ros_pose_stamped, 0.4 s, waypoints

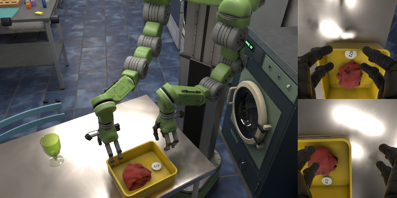R 630 -2 122, 0 0 -100, -34 -94 0, 116, tips 19 -66 146, 18 66 146, -18 66 146, -18 -66 147. L 446 150 136, 1 0 -100, 35 94 0, 53, tips 18 35 147, 18 -35 146, -18 -35 146, -18 34 147. Base. Camera 1125 638 1016, -60 -51 -61, -65 76 0
right_pose: {position: {x: 0.6303, y: -0.0023, z: 0.1220}, orientation: {x: -0.985, y: 0.175, z: -0.001, w: 0.001}}
right_gripper: {position: 0.1157}
right_thumb: {thumb_x: 0.0186, thumb_y: -0.0659, thumb_z: 0.1463}
right_index: {index_x: 0.0184, index_y: 0.0658, index_z: 0.1465}
right_middle: {middle_x: -0.0184, middle_y: 0.0659, middle_z: 0.1465}
right_ring: {ring_x: -0.0184, ring_y: -0.0658, ring_z: 0.1467}
left_pose: {position: {x: 0.4456, y: 0.1500, z: 0.1356}, orientation: {x: 0.176, y: 0.984, z: -0.001, w: 0.005}}
left_gripper: {position: 0.0534}
left_thumb: {thumb_x: 0.0184, thumb_y: 0.0347, thumb_z: 0.1467}
left_index: {index_x: 0.0184, index_y: -0.0347, index_z: 0.1462}
left_middle: {middle_x: -0.0184, middle_y: -0.0345, middle_z: 0.1464}
left_ring: {ring_x: -0.0184, ring_y: 0.0345, ring_z: 0.1465}
base: {forward: 0.0000, left: 0.0000, turn_left: 0.000}

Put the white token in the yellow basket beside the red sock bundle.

right_pose: {position: {x: 0.6312, y: -0.0024, z: 0.1214}, orientation: {x: -0.985, y: 0.175, z: -0.001, w: 0.001}}
right_thumb: {thumb_x: 0.0186, thumb_y: -0.0663, thumb_z: 0.1462}
right_ring: {ring_x: -0.0184, ring_y: -0.0659, ring_z: 0.1466}
left_pose: {position: {x: 0.4370, y: 0.1509, z: 0.1385}, orientation: {x: 0.176, y: 0.984, z: -0.001, w: 0.000}}
left_gripper: {position: 0.0536}
left_thumb: {thumb_x: 0.0184, thumb_y: 0.0348, thumb_z: 0.1468}
left_index: {index_x: 0.0184, index_y: -0.0353, index_z: 0.1463}
left_middle: {middle_x: -0.0184, middle_y: -0.0348, middle_z: 0.1464}
left_ring: {ring_x: -0.0184, ring_y: 0.0349, ring_z: 0.1466}
